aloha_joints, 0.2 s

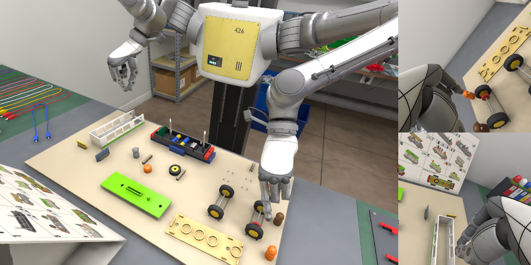R joints 114 69 -101 133 -105 85 -61, 468 -213 197, -1 0 -100, 85 -53 -1, 0, tips 17 43 133, 19 56 135, 7 47 73, -11 45 66. L joints 107 72 -118 117 -125 61 -102, 578 323 103, 0 30 -95, -100 -5 -2, 66, tips 9 6 134, 17 -106 136, 6 -47 80, -11 -43 72. Torso joints 650. Base. Camera 943 293 505, -73 -35 -59, -47 88 6
[1.874, 1.251, -2.055, 2.051, -2.190, 1.063, -1.774, 0.64, 0.009, 0.006, 0.134, 0.017, -0.106, 0.136, 0.006, -0.047, 0.080, -0.011, -0.043, 0.072, 1.983, 1.201, -1.756, 2.329, -1.825, 1.488, -1.070, 0.00, 0.017, 0.043, 0.133, 0.019, 0.056, 0.135, 0.007, 0.047, 0.073, -0.011, 0.045, 0.066, 0.650, 0.000, 0.000, 0.000]

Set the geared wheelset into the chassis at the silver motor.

[1.843, 1.170, -2.044, 1.998, -2.212, 1.088, -1.743, 0.64, 0.010, 0.006, 0.134, 0.017, -0.108, 0.136, 0.006, -0.047, 0.080, -0.010, -0.043, 0.071, 1.948, 1.461, -1.770, 2.378, -1.928, 1.229, -1.553, 0.00, 0.017, 0.046, 0.132, 0.019, 0.054, 0.134, 0.007, 0.047, 0.073, -0.011, 0.045, 0.066, 0.651, 0.000, 0.000, 0.000]
